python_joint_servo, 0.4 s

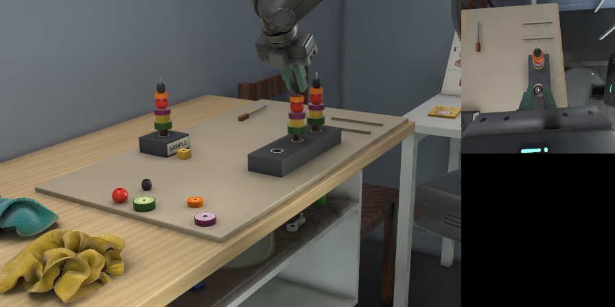R joints -42 30 100 -30 66 -52, 459 147 171, 17 -47 -87, -94 -34 0, 17. Torso joints 477. Base. Camera -524 1080 461, 75 -58 -31, -62 -79 -3
arm.servo_j([-0.735, 0.515, 1.743, -0.527, 1.155, -0.900])
arm.gripper.move(0.017)
torso.move(0.477)
base.move(0.000, 0.000, 0.000)

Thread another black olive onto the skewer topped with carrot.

arm.servo_j([-0.734, 0.527, 1.748, -0.531, 1.140, -0.892])
arm.gripper.move(0.031)
